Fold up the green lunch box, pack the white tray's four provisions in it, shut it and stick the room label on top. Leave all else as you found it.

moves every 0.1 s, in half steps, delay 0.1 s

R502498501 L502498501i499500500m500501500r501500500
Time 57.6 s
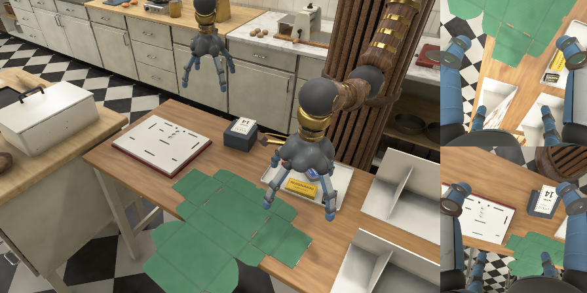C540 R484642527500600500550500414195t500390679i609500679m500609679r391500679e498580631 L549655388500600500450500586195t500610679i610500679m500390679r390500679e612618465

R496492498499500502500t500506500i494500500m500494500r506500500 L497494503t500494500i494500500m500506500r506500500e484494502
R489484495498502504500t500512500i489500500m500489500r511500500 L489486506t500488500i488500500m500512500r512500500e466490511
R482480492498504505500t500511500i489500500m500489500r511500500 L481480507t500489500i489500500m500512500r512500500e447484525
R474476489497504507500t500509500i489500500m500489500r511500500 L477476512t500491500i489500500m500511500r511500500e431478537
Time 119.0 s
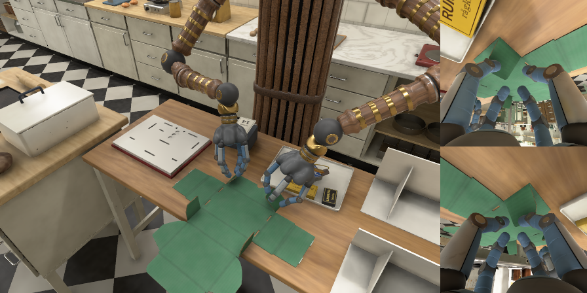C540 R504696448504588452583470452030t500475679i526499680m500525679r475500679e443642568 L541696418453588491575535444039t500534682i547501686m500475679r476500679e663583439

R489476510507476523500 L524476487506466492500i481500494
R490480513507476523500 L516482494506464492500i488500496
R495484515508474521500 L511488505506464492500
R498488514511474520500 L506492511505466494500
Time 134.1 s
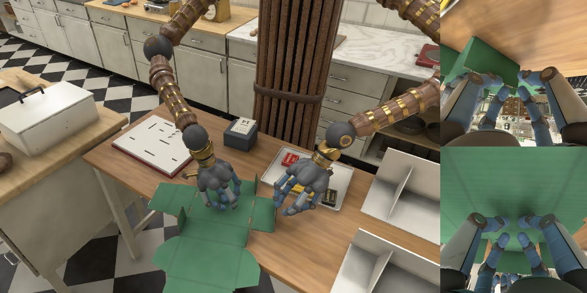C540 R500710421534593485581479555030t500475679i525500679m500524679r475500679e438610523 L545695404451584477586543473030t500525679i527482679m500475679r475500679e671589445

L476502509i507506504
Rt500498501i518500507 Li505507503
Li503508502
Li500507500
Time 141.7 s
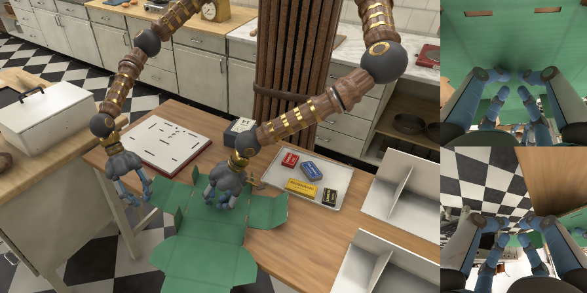C540 R422704422536583458588455488030t500475679i524504679m500525679r475500679e424613547 L489710424462593502547521414030t500524678i523501678m500475679r475500679e603587433

R531466494 Lt500513505i525501508
R538470493499500502500 Li525500508
R543476493500500504500i501503500 Lt500512505
R547482493500500504500i500502500 Li526500509
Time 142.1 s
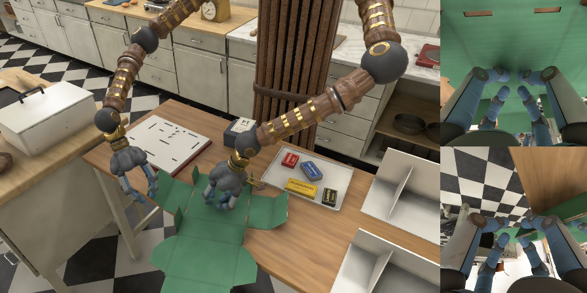C540 R429697421536583458589456488030t500475679i527506680m500525679r475500679e421610550 L489710424462593502547521414030t500524678i523501678m500475679r475500679e603587433

R546488490500500504500i499501500e499490488
R544496491i498500499
R527492499i498499499 Li527499509
R500480511i498499499
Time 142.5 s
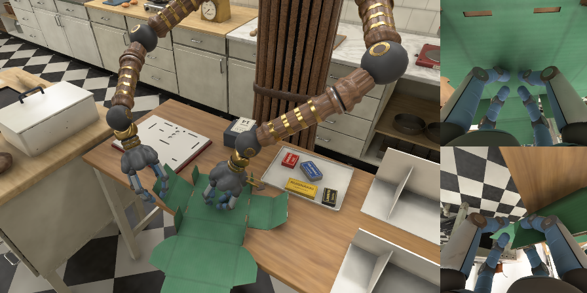C540 R439695419534584458590458488030t500475679i526506679m500525679r475500679e420609549 L489710424462593502547521414030t500524678i523501678m500475679r475500679e603587433

R478472521500496500500i499498500
R474474528500488500500i499497500 Li528499509
R477486527501480503500i499496500 Lt500511504
R484498521501472503500i499496500r501500500
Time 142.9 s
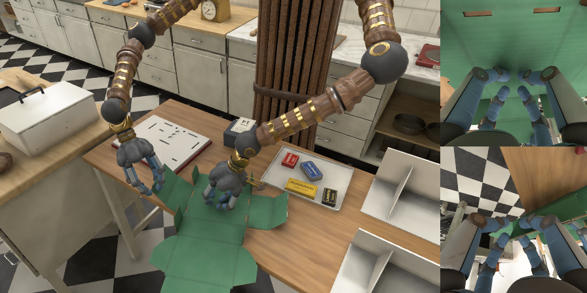C540 R434690424535585460591459493030t500475679i525503679m500525679r474500679e418607553 L489710424462593502547521414030t500525679i524501678m500475679r475500679e603587433

R490506517501468503500i500498500e505492474
R494512519500466504500e507490470 Lt500510504i529498509
R491512520500466504500r502503500 Li529498510
R491510520500466504500r502505500 Lt500509504
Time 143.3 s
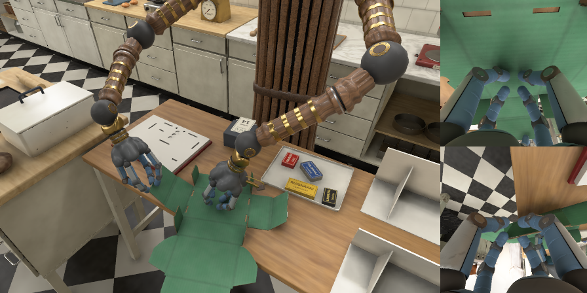C540 R431692428542586469591462516032t500475679i525500679m498527680r474496679e418605551 L489710424462593502547521414031t500525679i524500678m500475679r475500679e603587433

R493510521500466504500m503496499 Li529499510
R492512523502466505500m504495498
R493512521502464505500m505493498 Lt500508504
R493512521499464506500m506492496 Lt500507503
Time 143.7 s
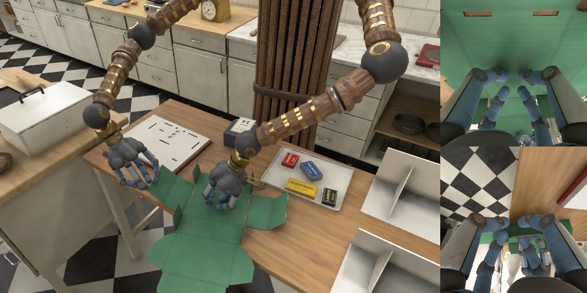C540 R429694433546587480585464538035t500475679i525500679m496530681r478493678e420604546 L489710424462593502547521414032t500526679i525497679m500475679r475500679e603587433

R494510519499468506500m507490496r497510501 Li528503509
R497508516500474504500m508489495r495512502e509490469 Lt500506503i527505508
R500506511501484503500m509487495r493514503
R501504507501492503500m510486494r492516504
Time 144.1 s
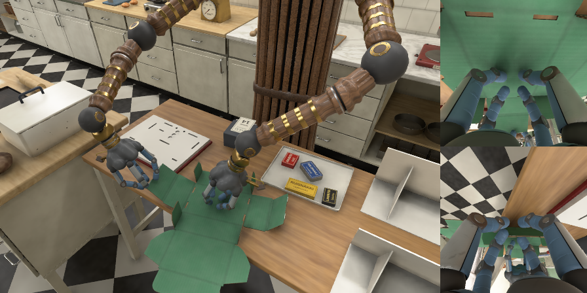C540 R427696436546588488577466554037t500475679i525500679m493531681r481490676e421603541 L489710424462593503547522414031t500526679i526494679m500475679r475500679e603587433

Rm511484493r490517504 Lt500506502i526507508
Rm511483492r489518504 Li526508508
Rm513482492r488520505 Li525509508
R504494511m514480490r487521505 Lt500505502i525510508
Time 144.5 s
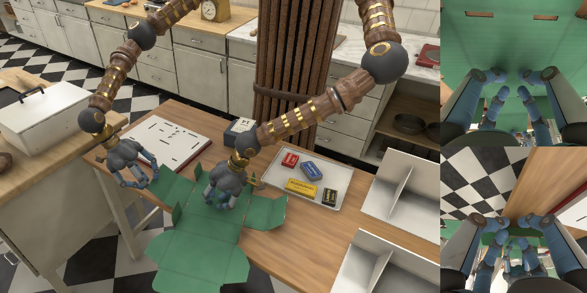C540 R427696436546588490576466555037t500475679i525500679m492532681r481490676e422603540 L489710424462593503547522414031t500526679i526494679m500475679r475500679e603587433

R505484524501502503500m515479490r486523506 Li525511508
R506474536499506502500m516478489r485524505 Li524512508
R505468542499508502500m518476488r485525505 Lt500504502
R508462541499506502500m520474487r485525504e472488553 Li523513507
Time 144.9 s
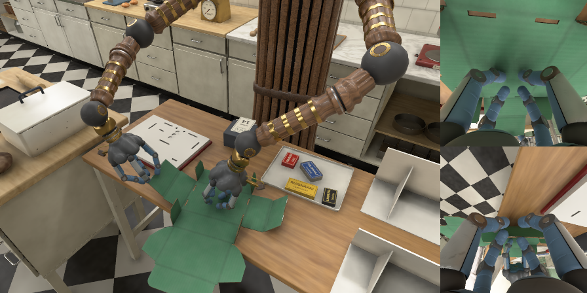C540 R428693441545588488579467551039t500475679i525500679m490534682r479493677e418603547 L489710425462593504547522415031t500525679i527492680m500475679r475500679e603587433

R513452534496502505500m521472486r484526504 Li522519507
R515450529495498506500m523470484r484527504 Li522522507
R514454522495496506500m525468483r483527504 Li521524506
R523474521495496506500t500504501i494500500m498504503r507493500 Lt500504501i521519506
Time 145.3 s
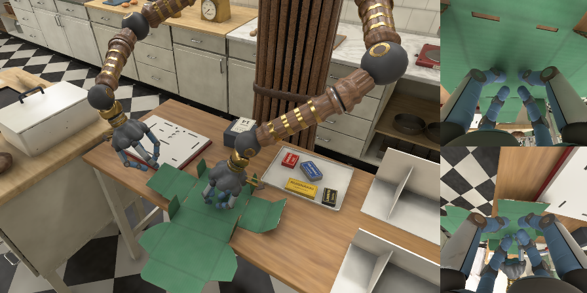C540 R431684448542590485582470549015t500475679i525500679m510510670r466518681e412600560 L489710425462592504547523415031t500525679i527494680m500475679r475500679e603588433

R530490531497498507500t500504500m490516509r514482498 Lt500503501i521519506
R541500549495500511500t500505500m490518510r515482497e486494555 Li520520506
R557500567493502516500t500506499i493500499m494511505r512491497e485494577 Li520521506
R569500580492502523500t500505500i494500500r508497499e489500583 Li520522506
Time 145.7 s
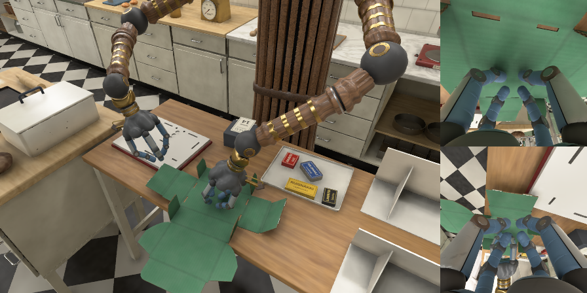C540 R437682457534592481584479550023t500480679i519500679m501522677r478502680e409598570 L489710425462592503547523415031t500526679i527494679m500475679r475500679e603588434

R575506582492502523500t500505500i494500500r506499500e495504575 Li519523506
R579520568493502521500t500504501i494500500r505500500 Li519524506
R580536551497500516500t500505500i494500499r506500499 Lt500502501i519525505
R580552532501500512500t500505499i494500499r506500499 Li519525505
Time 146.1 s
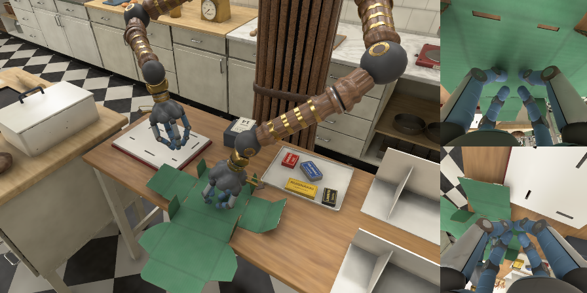C540 R453685473517595474587497549020t500486679i513500680m500525679r485500679e407599587 L489710425462592503547522415032t500526679i526497679m500475679r475500679e603588434

R575562514502502510500t500506499i494500499r506500499 Lt500501501i519524505
R571568503503502508500t500506500r505500500
R568568500503502508500t500506499r506499499
R560560498501500507500t500505497i492498496m500495499r506499497
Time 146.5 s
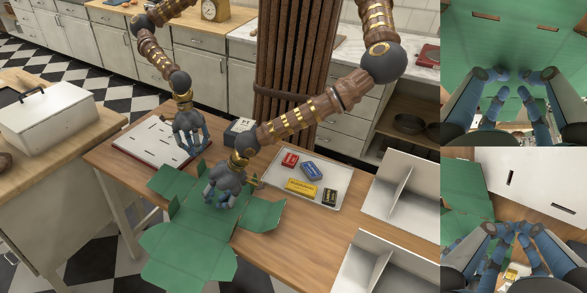C540 R469699477510596476588503548016t500489681i510502680m500525679r489501680e412609584 L489710425462592503547522415031t500525679i524501678m500475679r475500679e603588434

R544544500502500505500t500506496i491498496m500493498r508498496
R526526501r507498496 Li521520506
R512510499
Rr506498497 Li521519506
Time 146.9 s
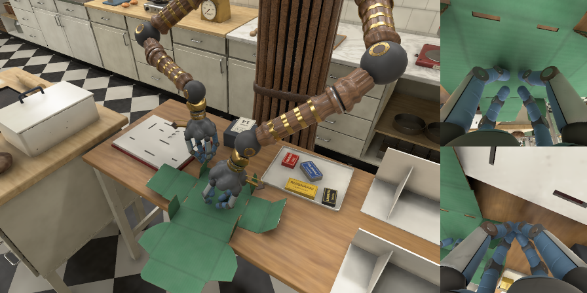C540 R477707477507597476587505548009t500490680i509503680m500519677r491503680e417616578 L489710425462592503547522415031t500525679i524502678m500475679r475500679e603588434

Rt500505497i493498496
Lt500501501i521518506
Rt500504497 Li521518507
R504500500500502500500i493498496 L509520495
R518500504500512500500r505498497 L509514495i522517507
R530500507500520500500i494499497 L509510495
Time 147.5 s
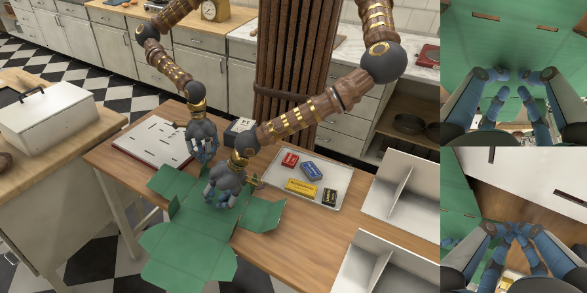C540 R477708477507597476588505548009t500490679i509503680m500519677r491503679e417617578 L489710425462592503547522415030t500525679i524502678m500475679r475500679e603588434

R528500502499518502500r505499497 L509508495
R518500495501512503500t500504498 Li521514506
R506500487502506501500t500503500i499499499m500499502r502499500 Lt500499499i520513505
R496498480500502500500 Li520512505
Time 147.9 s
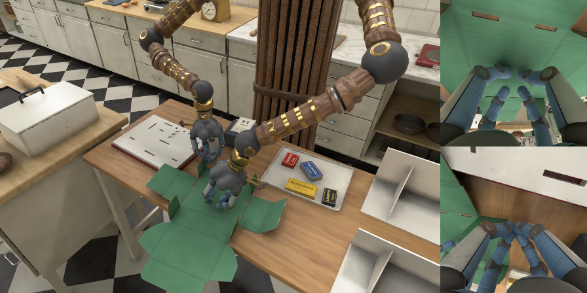C540 R482708477504597476593505536009t500490679i509503680m500519677r490503679e421622578 L489709425462593503547522415031t500526680i526507680m500475679r475500679e603587433

R491498485500498500500m500498501 Li520511505
R491500491500496500500m500495501
R486500492498492499500m500495500 Li520506506
R482498492500488500500m500494500 Li520504506
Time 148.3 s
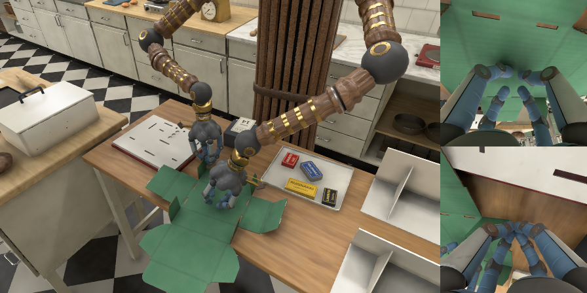C540 R480708474504597476593505537008t500491680i510503680m500518679r490503681e420621576 L489709425462593502547522415030t500525679i525511679m500475679r475500679e603587433

R477498492499484502500t500501499m500492499 Li519501506
R476500489500482500500m500492498 Li520499507
R476500489500484500500t500502499m500490498 Li520498507
R478500490500488500500t500506496i491499495m500488494r509499495 Li519496507
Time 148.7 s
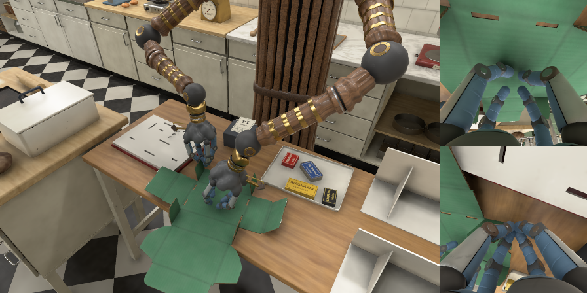C540 R475708472507597477588505547006t500490680i511503681m500515682r490502680e417616575 L489709424462593502547521414030t500525679i525512679m500475679r475500679e603587433

R484498491500490500500t500515491i478499486m500476485r521498486 Li519495507
R491498496t500523484i467499476m500465474r533498476 L505508504t500503500i522495506m500498500r497500500
R498500505497498501500t500525483i465499473m499463472r535499473 L505496504t500508500i528495505m500492500r492500500
R502500514t500524484r532499476 L503486508502500501500t500512500i534494504m500488500r488500500e501492498
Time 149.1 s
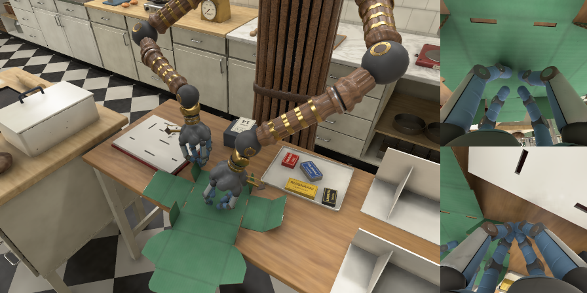C540 R472708470509597478584505554002t500492679i510502680m501513681r494501678e415613574 L490709424463593502547521414030t500525679i526508679m500475679r475500679e603587433

R505498513500500500500t500522486i468498477m500467476r530499478 L500484515504498500500i532493503
Rt500519489i472498482m500472481r525499483 L495490520509498500500i523492501
Rt500522487i469498479m500469478r529499480 L493494521509498500500i512494500
Rt500524484i466498475m500466474r532498476 L493494516507498499500i502496499
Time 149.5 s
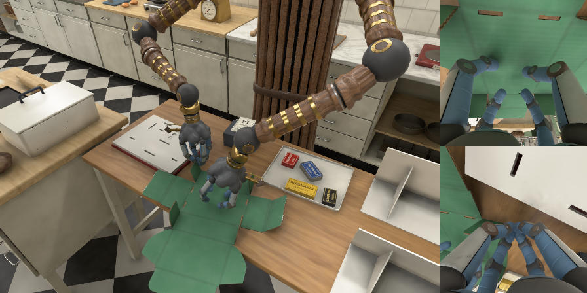C540 R472708472509597477584505554002t500491680i509502679m500513681r493502679e415613576 L489706426463593505548523415054t500537679i556500682m500464679r464500679e603585433

Rt500525482i465498473m500464472r534498474 L495494511504500500500i489500499
Rt500526482 Li480503498
Rt500525483m500464473 Li481504498
Rt500520487i472498480m500471480r526498481 L504500502i487503498
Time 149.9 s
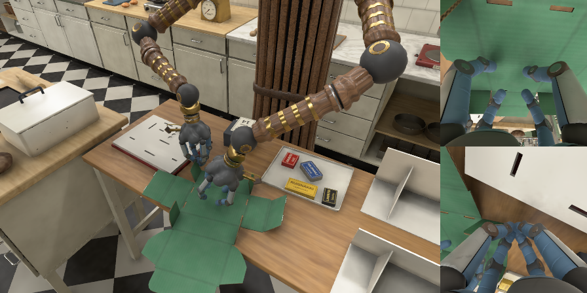C540 R472708472509597477584505554002t500491679i508502679m500513680r493502679e415613576 L487706429464593508548526416055t500537679i551497681m500463679r463500679e602586433

Rt500513492i481499488m501480487r518499489 L504510502
Rt500506496i491499494m501489493r508499495 L504518500i497500499
Rt500503498i495499497m501493496r504500498 L504522502
Rt500504497 L502520501
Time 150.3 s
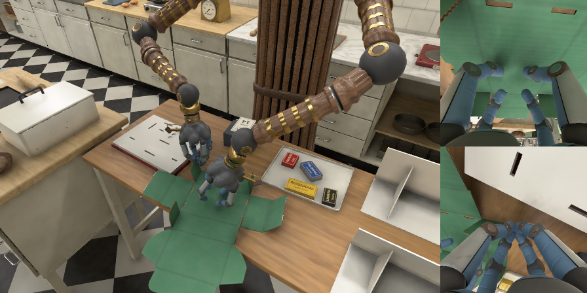C540 R472708472509597477584505554004t500491680i509502680m500514681r493502679e415613576 L487707429463593508548526416055t500537679i538500679m500463679r463500679e602588434

Rt500504497i494500497m502493496r504500497 L503514503
hold
Rr504501497 Lt500504502i502503501
Lt500505502
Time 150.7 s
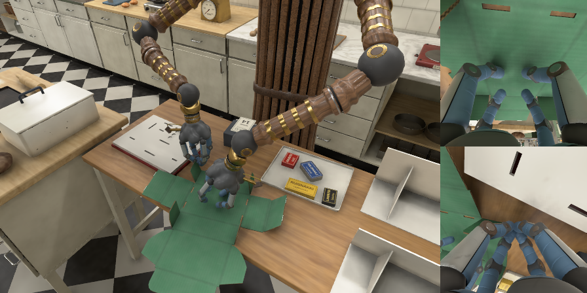C540 R472708472509597477584505554007t500489680i510502680m501515681r492502679e415613576 L488709428464593507548525416052t500534677i536498678m500463679r463500679e601589434

hold
R504498502500504500500 L499508502504504502500t500506503i502504502
R507498503500510500500 L496504498504508502500t500506503i503504502e490514507
R508500501500510500500 L495504496502510501500t500507504i503504502
R506500501499508502500 L496506494502510501500t500507503i503504501
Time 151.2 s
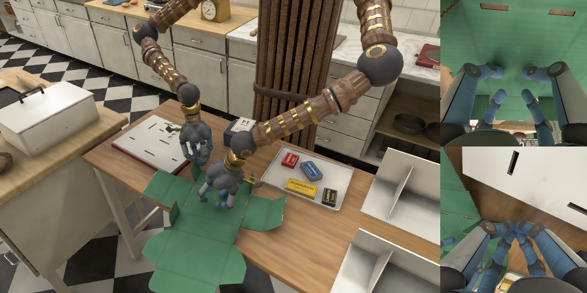C540 R473708473508597477586505551007t500489679i510502680m501515681r491503679e416614576 L487709428464593509546526415052t500535678i537499679m500463679r463500679e601589434

R504500502499506502500t500504498r504501498 L497510497501508503500t500507503
R502498501 L498514499t500508503i502504501
R498498490 L500516500t500509503
R496498480 L500518500t500510503i502505501
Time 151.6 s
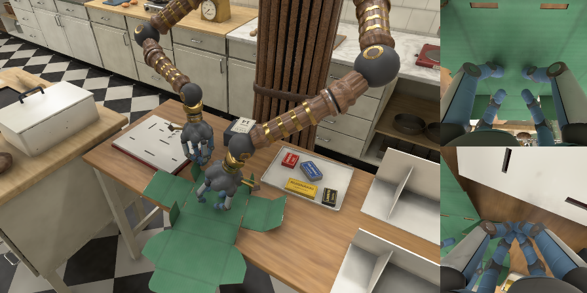C540 R473708473507597476588506547007t500489679i510502680m501515681r491503679e417615577 L486709427465593512542527413052t500534678i537499679m500463679r463500679e599590435

R495492478m502493496
R496482479 Lt500511504
R496476480t500507496i489499493m501487493r509500495 Lt500511504
R497476481500500500500t500516490i476499484m500474484r521499486 Lt500512505
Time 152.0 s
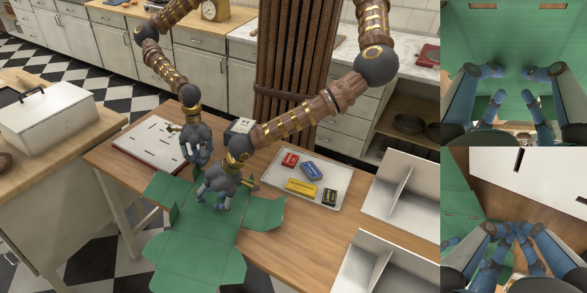C540 R472707469507597476588506547006t500490679i510502680m502516681r492503678e417614573 L486709427465593511542526413052t500535677i536500678m500463679r463500679e599590435

R497476481t500524484i465498474m500463474r532499476 Li504505502
R496476479i465498474m499464474 Lt500513505i505504502
R495474472500500500500t500523485r530499477
R495474467503500499500m498464474r530498477 Lt500513505i506503502
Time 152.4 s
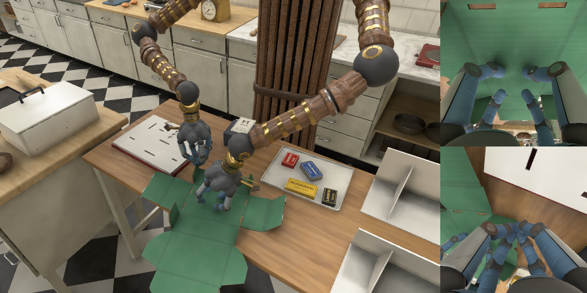C540 R471701465507597477588505547002t500493678i510502679m503514680r495503677e416612570 L486709426465593510542526413053t500536678i536501678m500463679r463500679e599590435

R492476459505500498500
R489478451508500497500 Lt500513505
R488486444510500498500i464498474 Lt500513505i506502503
R486494443508500497500t500524485m497463474r530496478 L506518505504500500500t500514505i507501503
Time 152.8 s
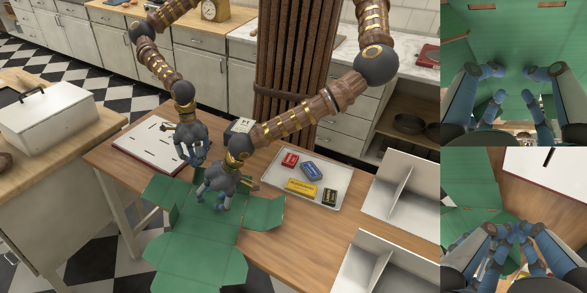C540 R470696457509598481588501547002t500492678i510502679m503514680r496504677e416608561 L486709426465593510542525413054t500536678i536502678m500463679r463500679e599590435

R486504448507500499500t500524484
R489510460505500498500t500524484i465498474m497463474r530496478
R499512493500500500500t500515489i476497482m498472481r520496485 Li508500503
R506512525495502502500t500498497i497497494m498492493r499496496
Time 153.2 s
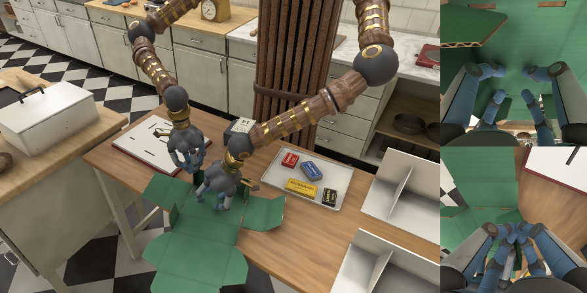C540 R467693447511599487588497548003t500492679i509503679m502515680r495504677e418605550 L486709426465593510542525413054t500536679i536502679m500463679r463500679e599590435

R512512541492502503500t500488499i514497500m498506498r483496502 Lt500515505i508500503
R513512543491500505500t500487500i514498500m498508499r483497502 Li509499503
R515512540492500503500i512500502r482498505
R514508537495500502500t500497501i504500501m499503501r487498505
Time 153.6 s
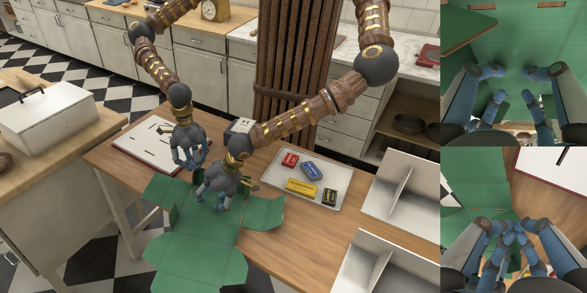C540 R469695454509598482588501547016t500482678i517500678m501518678r488502675e417608558 L486709426465593510542525413054t500536678i536502679m500463679r463500679e599590435

R512492536t500496501i505500501m500505501r483498505
R508474536t500496500m500504500r485498504 Lt500515504i510498502
R487466534498498495500i503500500r494499501
R461466533499498488500r502500499
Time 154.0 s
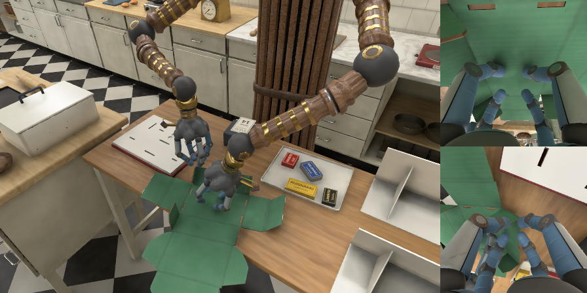C540 R471693461508598480588503547029t500476679i524500679m500524679r471500680e415608565 L486709426465593511542526413053t500536678i536501679m500463679r463500679e599590435

R429472527497496481500r505501499
R403480520497496477500r504501499 Li509498503
R393486513496496474500 L506518505
R393490504495496472500 Lt500514505
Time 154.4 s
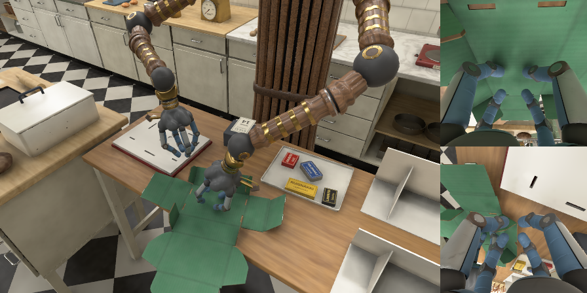C540 R456687467520595478587493549032t500474679i525500679m500526679r473500679e410604581 L486709426465593511542526413054t500537678i538500678m500463679r463500679e599590435

R398498487493502471500 Li508498504
R407508469493508471500
R418518454491510472500
R426522445491512472500e519530443
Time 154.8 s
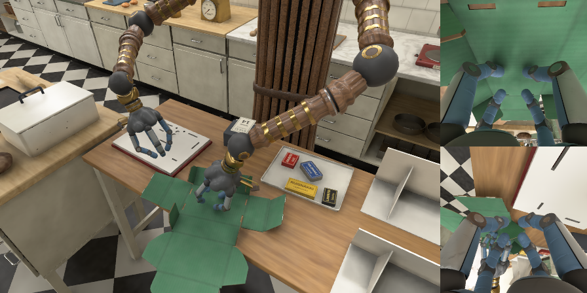C540 R434686464541587473584476549032t500474679i525500679m500526679r474500679e411607586 L486709426465593511542526413054t500537678i538500679m500463679r463500679e599590435

R435524444494512475500
R439522446494512480500e531534422 Lt500513505
R458532457494510480500e539538423
R484548468496508480500
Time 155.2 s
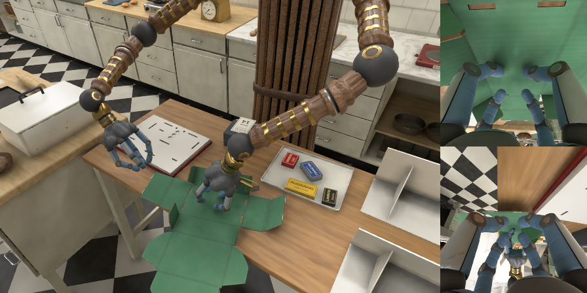C540 R419691452555576465581461544032t500474679i525500679m500526679r474500679e416614572 L486709426465593511542526413054t500536678i538500679m500463679r463500679e599590435

R504554477498506486500 Li508499503
R515550487500504491500 Lt500514504
R515532496500502496500
R509512500 Li508500503
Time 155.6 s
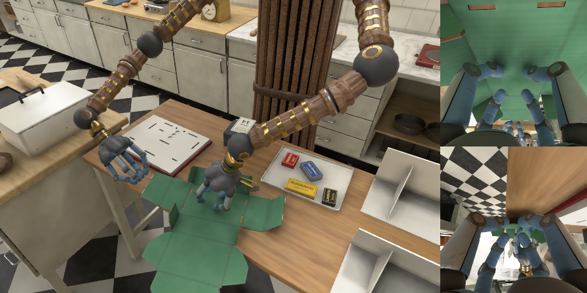C540 R417701446564567461577451542032t500474679i525500679m500526679r474500679e424619558 L486709426465593511542526413053t500536678i538499679m500463679r463500679e599590435

hold
hold
R505498498
R516502485502496501500 Lt500513504
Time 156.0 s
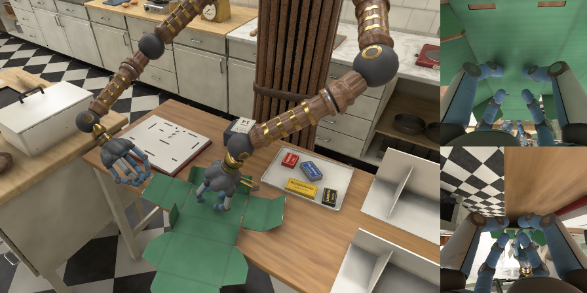C540 R418703446564566461577451542032t500474679i525500679m500526679r474500679e425620558 L486709426465593511542526413054t500537678i538500679m500463679r463500679e599590435

R529506476502494501500
R539508476499496502500
R542510484 Li507499503
R540510489500500500500e507508494 Lt500513504
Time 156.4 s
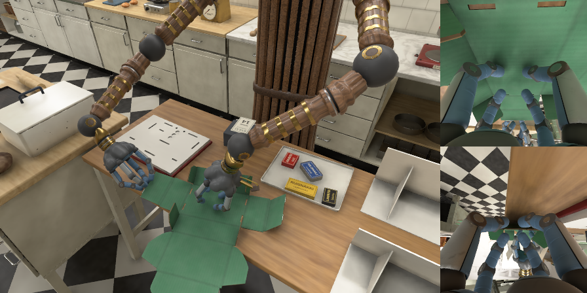C540 R423704442565567463575451544032t500474679i525500679m500526679r474500679e426620554 L486709426465593511542526413054t500536678i538500679m500463679r463500679e599590435

R534508493e505504494
R521504496
Lt500512504
hold
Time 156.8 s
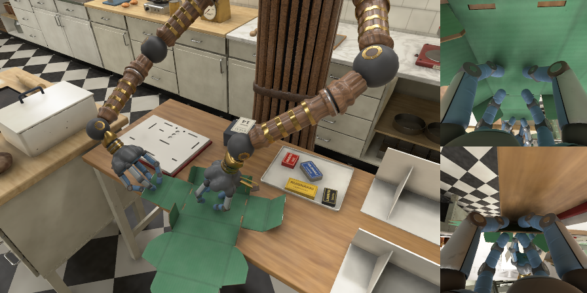C540 R430706440565567463575451544032t500474679i525500679m500526679r474500679e427622555 L486709426465593511541526413054t500536678i538500679m500463679r463500679e599590435

Rt500502500i497500500m500498500r504500499 Li507500503
Rt500505500i495500500m500496500r506500499
Rm500496500r505500500
Rt500505500i495500500m500495500r504500500
Rt500505500i495500500m500495500r504500500
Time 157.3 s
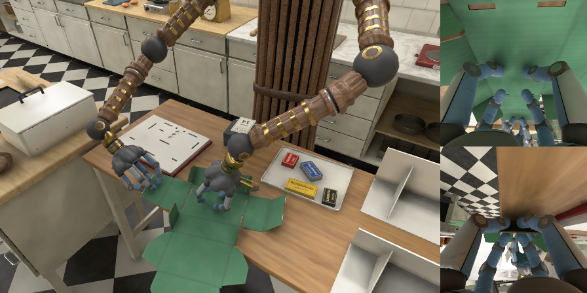C540 R430706440565567463575451544025t500478679i522500679m500523679r478500679e428622555 L486709426465593511541526413054t500536678i538500679m500463679r463500679e599590435

Rt500505500i495500500m500495500r505500500
Rt500505500i494500500m500495500r505500500
Rt500505500i494500500m500495500r505500500 Lt500511504
Rt500500499i494500500m500500499r501500500
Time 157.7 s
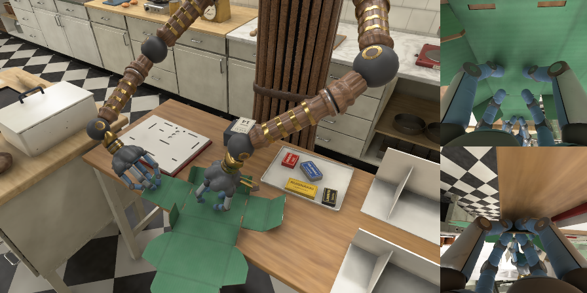C540 R430706440565567463575451544016t500483679i517500679m500518679r482500679e428622555 L486709426465593511541526413054t500536678i538500679m500463679r463500679e599590435

Rt500503499i496500498m500496498r504500498
Rt500507496i490501494m500489494r511499494
Rt500511494i485501490m500483491r518499490
Rt500511493i483501489m501483490r519498489
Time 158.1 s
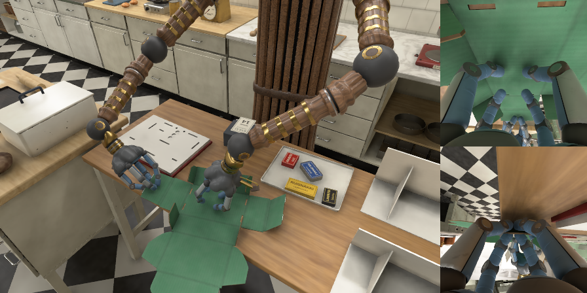C540 R430706440565566463575451544011t500486679i513499679m499516679r484501679e428622555 L486709426465593511541526413054t500536678i538500679m500463679r463500679e599590435

R502498501r516497490
Rt500509495m503486492
Rm503487492
Ri485502490
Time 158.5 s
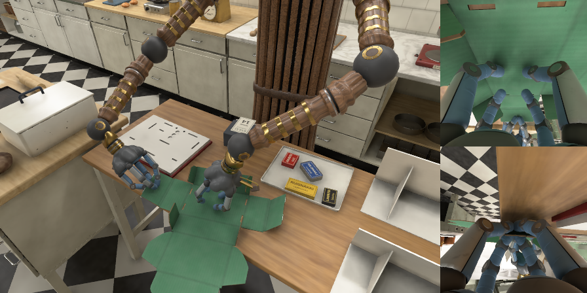C540 R431706440565566463575451544005t500488677i512499678m499513677r486502678e428623554 L486709426465593511541526413054t500536678i538500679m500463679r463500679e599590435

R502496501501500503500r515496490
R509484500500498509500 Lt500511504
R517470497499496517500 Li506500503
R522464495497496521500
R524462495499496522500
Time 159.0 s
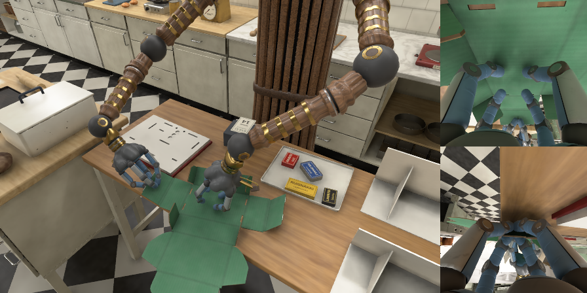C540 R432703440561570463577456546005t500488677i511499677m499512677r487501677e426622558 L486709426465593511541526413054t500536678i538500679m500463679r463500679e599590435

R527464494500494520500m504488494r514496492e477476512
R527466493502496521500
R530468492506498527500
R535470490508498532500
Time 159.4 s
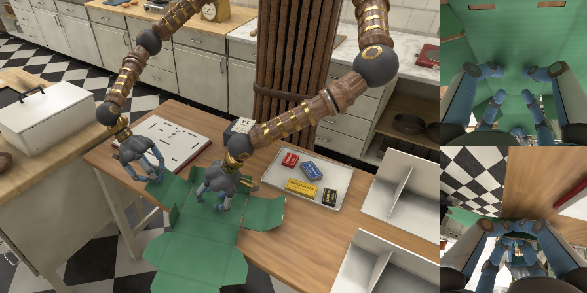C540 R436696439550579465582469548004t500488677i511499677m499511677r487500677e420617564 L486709426465593511541526413054t500536678i537500679m500463679r463500679e599590435

R537472490509498533500
R540474489511498534500
R541478488510498535500e487448450
R542480488509498535500m505490494e493450442 Li506501503
